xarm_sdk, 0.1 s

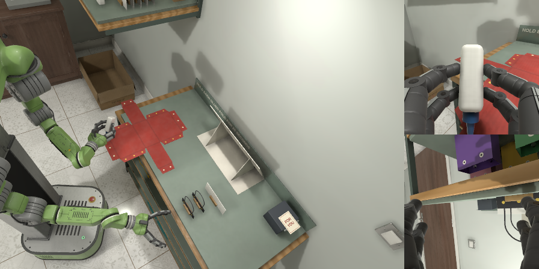R 644 -218 845, 93 -5 -37, 8 99 8, 126, tips 18 -74 147, 18 74 147, -18 74 147, -18 -74 147. L 308 311 890, 34 93 -12, 94 -34 0, 25, tips 18 20 146, 18 -21 146, -18 -20 146, -18 21 146. Base. Camera 621 -559 2108, 13 57 -81, 99 -2 15
right.set_servo_cartesian([643.9, -217.9, 844.6, 168.3, 67.6, 164.4])
right.set_gripper_position(850)
right.move_thumb(18.4, -73.9, 146.6)
right.move_index(18.4, 73.7, 146.7)
right.move_middle(-18.4, 73.7, 146.7)
right.move_ring(-18.4, -73.7, 146.7)
left.set_servo_cartesian([307.5, 311.2, 889.6, -179.6, -83.1, 69.5])
left.set_gripper_position(166)
left.move_thumb(18.4, 20.0, 145.9)
left.move_index(18.4, -20.6, 145.9)
left.move_middle(-18.4, -19.8, 146.0)
left.move_ring(-18.4, 20.7, 145.8)
base.move(0.0, 0.0, 0.0)

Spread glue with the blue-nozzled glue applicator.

right.set_servo_cartesian([644.0, -218.1, 844.5, 168.2, 67.6, 164.2])
right.move_thumb(18.4, -73.8, 146.7)
right.move_index(18.4, 73.6, 146.7)
right.move_middle(-18.4, 73.6, 146.7)
right.move_ring(-18.4, -73.6, 146.7)
left.set_servo_cartesian([307.6, 311.8, 900.1, -179.5, -83.1, 69.3])
left.set_gripper_position(65)
left.move_thumb(18.4, 7.2, 140.9)
left.move_index(18.4, -1.8, 139.1)
left.move_middle(-18.4, -2.8, 140.5)
left.move_ring(-18.4, 2.3, 139.0)
base.move(0.1, 0.0, 0.0)
